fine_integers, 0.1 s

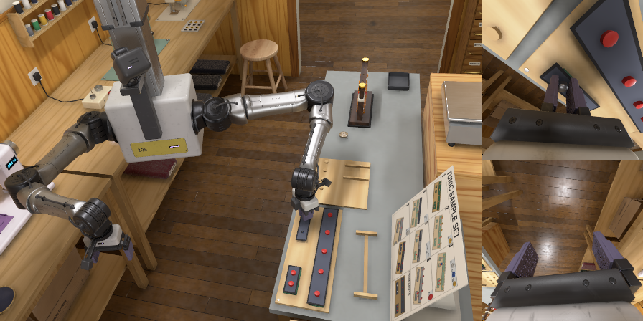R 576 -71 237, 0 0 -100, 0 -100 0, 94. L 316 519 37, 0 0 -100, 92 39 0, 17. Base. Camera 1348 426 1243, -74 -8 -66, 1 99 -12
57586,-7107,23675,-31414,5,-8,9400,31562,51875,3699,-17356,-26154,11,1721,0,0,0

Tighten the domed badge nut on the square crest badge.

57571,-7134,23672,-31416,6,-5,9400,31560,51874,3499,-23285,-21047,2,1209,-4,1,0
